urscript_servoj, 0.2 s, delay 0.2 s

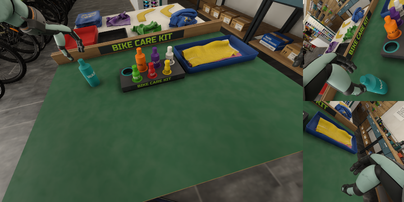R joints 134 92 -88 120 -124 93 -142, 556 -255 161, 0 0 -100, 99 -12 0, 36, tips 13 15 105, 18 64 106, 3 64 105. L joints 99 102 -60 101 116 -81 49, 593 388 151, 0 0 -100, -100 6 0, 42, tips 13 -12 105, 18 -66 105, 4 -67 106. Torso joints 80. Base. Camera 273 21 356, 58 20 -79, 21 -97 -9
servoj([2.3391, 1.5994, -1.5436, 2.0859, -2.1581, 1.6167, -2.4824]) # right
rq_move(140) # right
set_thumb([0.013, 0.015, 0.105]) # right
set_index([0.018, 0.064, 0.106]) # right
set_middle([0.003, 0.064, 0.105]) # right
servoj([1.7362, 1.7718, -1.0387, 1.7705, 2.0173, -1.4086, 0.8501]) # left
rq_move(122) # left
set_thumb([0.013, -0.012, 0.105]) # left
set_index([0.018, -0.066, 0.105]) # left
set_middle([0.004, -0.067, 0.106]) # left
set_torso([0.080])
set_base([0.000, 0.000, 0.0000])

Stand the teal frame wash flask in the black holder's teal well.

rq_move(139) # right
set_index([0.018, 0.063, 0.106]) # right
set_middle([0.003, 0.063, 0.105]) # right
servoj([1.7289, 1.7710, -1.0407, 1.7763, 2.0079, -1.3970, 0.8520]) # left
rq_move(126) # left
set_thumb([0.013, -0.013, 0.105]) # left
set_middle([0.004, -0.066, 0.106]) # left
set_base([0.000, 0.000, -0.0003])
